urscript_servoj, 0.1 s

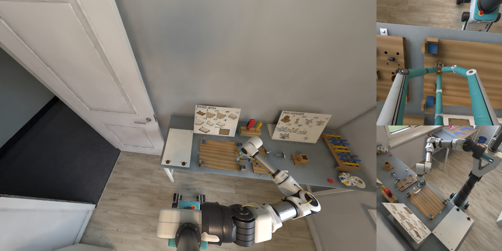R joints 33 72 -46 116 71 -87 -23, 456 -426 926, 0 0 -100, 48 88 -1, 15, tips 0 -14 198, 12 7 198, -12 6 198. Torso joints 468. Base. Camera 48 -7 1983, 57 4 -82, 6 -100 -1
servoj([0.5794, 1.2588, -0.8053, 2.0252, 1.2386, -1.5128, -0.4056])
rq_move(234)
set_thumb([0.000, -0.014, 0.198])
set_index([0.012, 0.007, 0.198])
set_middle([-0.012, 0.006, 0.198])
set_torso([0.468])
set_base([0.000, 0.000, 0.0000])

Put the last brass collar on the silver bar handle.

servoj([0.5750, 1.2577, -0.8072, 2.0224, 1.2345, -1.5059, -0.4075])
rq_move(255)
set_thumb([0.000, -0.008, 0.196])
set_index([0.003, 0.002, 0.195])
set_middle([-0.004, 0.002, 0.195])
